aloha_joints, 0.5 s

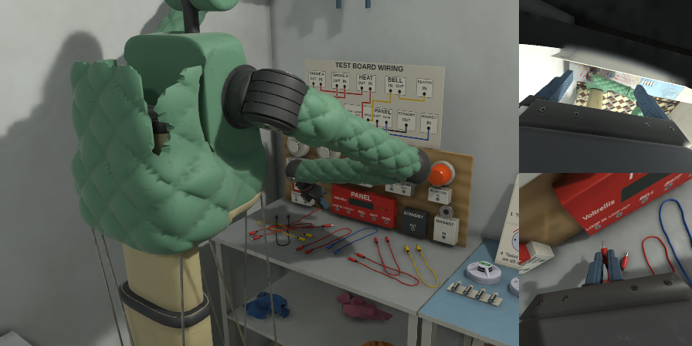R joints 60 18 -98 97 23 -87 107, 723 70 78, 56 -17 -81, -29 -96 0, 10. L joints 126 18 -108 68 123 -97 47, 882 37 812, 0 0 -100, 0 -100 0, 110. Torso joints 921. Camera -861 -1030 921, 70 63 -34, 65 -76 -6
[2.192, 0.312, -1.890, 1.192, 2.146, -1.691, 0.819, 1.00, 1.045, 0.311, -1.719, 1.693, 0.406, -1.511, 1.862, 0.09, 0.921]

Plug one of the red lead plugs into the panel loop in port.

[2.191, 0.311, -1.891, 1.190, 2.146, -1.691, 0.819, 1.00, 1.075, 0.367, -1.785, 1.663, 0.380, -1.241, 1.650, 0.00, 0.922]
